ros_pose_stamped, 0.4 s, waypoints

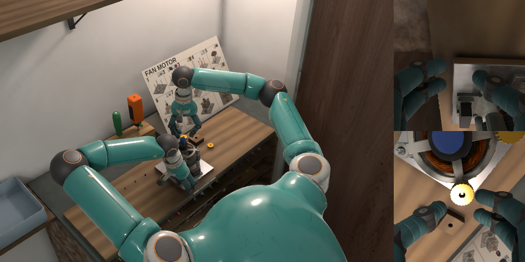R 558 -124 134, -1 0 -100, 67 74 -1, 29, tips 0 -22 145, 12 25 147, -12 23 147. L 423 -30 42, 8 -28 -96, 98 19 3, 27, tips 0 22 145, 12 -21 146, -12 -22 146. Base. Camera -371 440 1046, 64 -42 -64, -56 -83 -1
right_pose: {position: {x: 0.5582, y: -0.1238, z: 0.1342}, orientation: {x: -0.360, y: -0.933, z: 0.002, w: 0.002}}
right_gripper: {position: 0.0291}
right_thumb: {thumb_x: 0.0000, thumb_y: -0.0225, thumb_z: 0.1454}
right_index: {index_x: 0.0115, index_y: 0.0245, index_z: 0.1473}
right_middle: {middle_x: -0.0115, middle_y: 0.0230, middle_z: 0.1471}
left_pose: {position: {x: 0.4233, y: -0.0302, z: 0.0420}, orientation: {x: 0.632, y: 0.761, z: -0.083, w: 0.120}}
left_gripper: {position: 0.0268}
left_thumb: {thumb_x: 0.0000, thumb_y: 0.0224, thumb_z: 0.1449}
left_index: {index_x: 0.0115, index_y: -0.0214, index_z: 0.1463}
left_middle: {middle_x: -0.0115, middle_y: -0.0216, middle_z: 0.1462}
base: {forward: 0.0000, left: 0.0000, turn_left: 0.000}

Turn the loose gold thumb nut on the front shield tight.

right_pose: {position: {x: 0.5358, y: -0.0944, z: 0.1332}, orientation: {x: -0.360, y: -0.933, z: 0.003, w: 0.002}}
right_gripper: {position: 0.0277}
right_thumb: {thumb_x: 0.0000, thumb_y: -0.0235, thumb_z: 0.1453}
right_index: {index_x: 0.0115, index_y: 0.0210, index_z: 0.1464}
right_middle: {middle_x: -0.0115, middle_y: 0.0227, middle_z: 0.1465}
left_pose: {position: {x: 0.4219, y: -0.0281, z: 0.0300}, orientation: {x: 0.631, y: 0.763, z: -0.089, w: 0.106}}
left_gripper: {position: 0.0319}
left_thumb: {thumb_x: 0.0000, thumb_y: 0.0277, thumb_z: 0.1472}
left_index: {index_x: 0.0115, index_y: -0.0207, index_z: 0.1462}
left_middle: {middle_x: -0.0115, middle_y: -0.0214, middle_z: 0.1458}
base: {forward: 0.0000, left: -0.0002, turn_left: 0.000}
